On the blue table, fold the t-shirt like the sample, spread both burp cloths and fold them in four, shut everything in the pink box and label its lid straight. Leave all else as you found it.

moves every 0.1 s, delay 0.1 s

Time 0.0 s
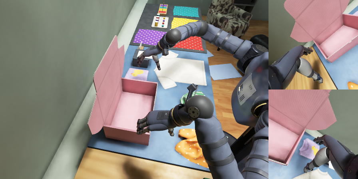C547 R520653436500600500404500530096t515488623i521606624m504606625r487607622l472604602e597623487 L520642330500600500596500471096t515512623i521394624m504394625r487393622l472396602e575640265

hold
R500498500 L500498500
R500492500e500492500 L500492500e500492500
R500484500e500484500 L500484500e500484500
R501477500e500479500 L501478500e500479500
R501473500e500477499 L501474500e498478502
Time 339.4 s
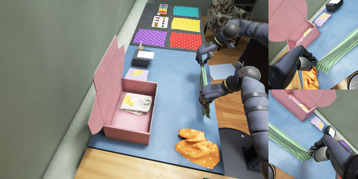C547 R598655445510599498401510511000t516541623i522552626m505550625r487547622l473548609e660630508 L584655373510599496594489467000t515459625i522448626m502453624r487453622l472451609e600623287

hold
hold
hold
L500500500
hold
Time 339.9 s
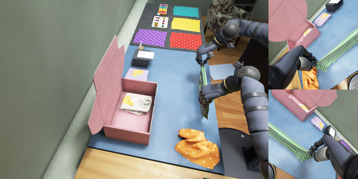C547 R598655445511599498401511511000t517541624i522552626m508550625r487547622l473548609e660629508 L584655373510599496594489467000t515459625i522448626m502453624r487453622l472451609e600623287

B492500500
B478500500
B463500500
B453500501
B447500501
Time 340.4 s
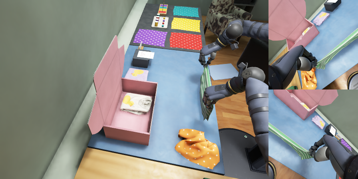C547 R605656443511599498401512511000t517541623i522552626m508550625r487547622l473548609e668630506 L591656372511599496594488467000t515459625i522448626m502453624r487453622l472451609e608623286

B448500501
B455500501
B467500500
B482500500
hold
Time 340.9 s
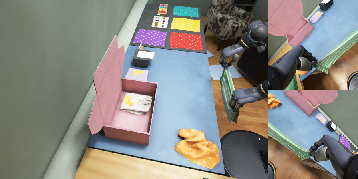C547 R632655438510599498401510511000t517541624i522552626m508550625r487547622l473548609e692630501 L617655366510599496594489467000t515459625i522448626m502453624r487453622l472451609e633623281

hold
hold
hold
hold
hold
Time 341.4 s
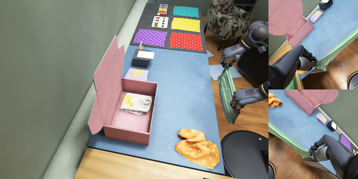C547 R632655438511599498401511511000t517541623i522552626m508550625r487547622l473548609e694630501 L618655366511599496594489467000t515459625i522448626m502453624r487453622l472451609e634623281

hold
hold
hold
hold
hold
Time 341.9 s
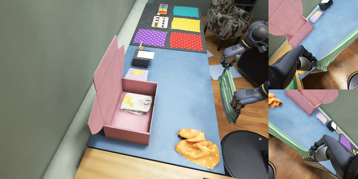C547 R632655438511599498401511511000t517541624i522552626m508550625r487547622l473548609e694630501 L618655366511599496594489467000t515459625i522448626m502453624r487453622l472451609e634623281

hold
hold
hold
hold
hold
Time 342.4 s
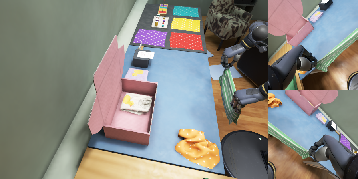C547 R632655438511599498401511511000t517541623i522552626m508550625r487547622l473548609e694630501 L618655366510599496594489467000t515459625i522448626m502453624r487453622l472451609e634623281

hold
hold
hold
hold
hold
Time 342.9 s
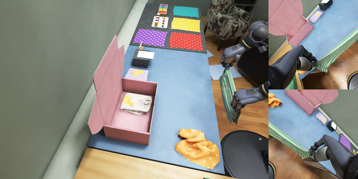C547 R632655438511599498401511511000t517541623i522552626m508550625r487547622l473548609e694630501 L618655366510599496594489467000t515459625i522448626m502453624r487453622l472451609e634623281

hold
hold
hold
hold
hold
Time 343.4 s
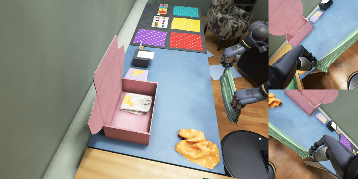C547 R632655438511599498401511511000t517541623i522552626m508550625r487547622l473548609e694630501 L618655366510599496594489467000t515459625i522448626m502453624r487453622l472451609e634623281

hold
hold
hold
hold
hold
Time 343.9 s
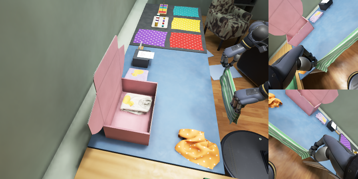C547 R632655438511599498401511511000t517541623i522552626m508550625r487547622l473548609e694630501 L618655366510599496594489467000t515459625i522448626m502453624r487453622l472451609e634623281

hold
hold
hold
hold
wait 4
R501510499 L500510500
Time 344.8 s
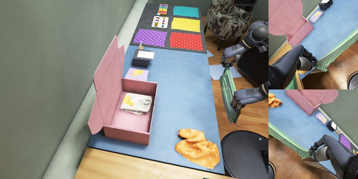C547 R632655438511599498401511511000t517541623i522552626m508550625r487547622l473548609e694630501 L618655366510599496594489467000t515459625i522448626m502453624r487453622l472451609e634623281

R501520499500500499500 L501520499500500499500
R501524500500500498500 L501523499499500498500
R500523500 L500523499
R500523500500500498500 L500524500500500499500
R500523500 L499523499500500499500
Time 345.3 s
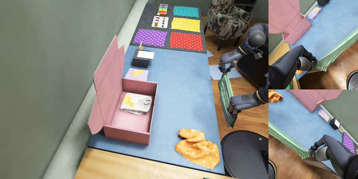C547 R632666438513599498401513511000t517541623i522552626m508550625r487547622l473548609e696633501 L618666366512599495593487467000t515459625i522448626m502453624r487453622l472451609e636627280

R499524500500500498500 L498524500499500498500
R497524500500500498500 L497524500499500498500
R495522501 L496522501499500498500
R494520501500500499500 L494520501
R489516503 L489516502
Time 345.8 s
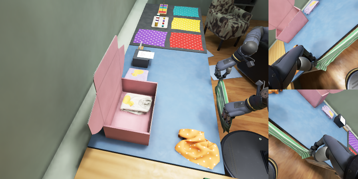C547 R631679438516599498402517511000t517541623i522552626m508550625r487547622l473548609e697638499 L617679366516598494593483467000t515459625i522448626m502453624r487453622l472451609e638633280

R484513504 L484513503e499502503
R480511504 L479511504e497499505
R478510505 L477510504
R477509505500500500500 L478509504
R478509504 L479509504
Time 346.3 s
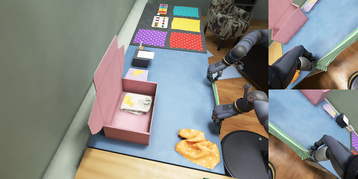C547 R621685440517598498402517511000t517541623i522552626m508550625r487547622l473548609e694641496 L607685368516598494593483467000t515459625i522448626m502453624r487453622l472451609e637635283

R479508504 L479508504
R479508505 L479508504
R479508505 L479508504
R479507505e489499494 L479507505
R479506504 L478506504
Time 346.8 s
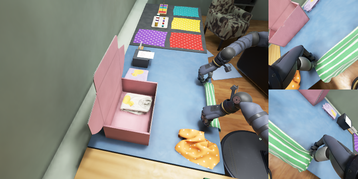C547 R609690442518598498402518511000t517541623i522552626m508550625r487547622l473548609e688643492 L595690371516598494593483467000t515459625i522448626m502453624r487453622l472451609e635637287

R480505504 L479506504
R488504503 L488504502
L496501501
R500500500m497489494
L500500500500500500500
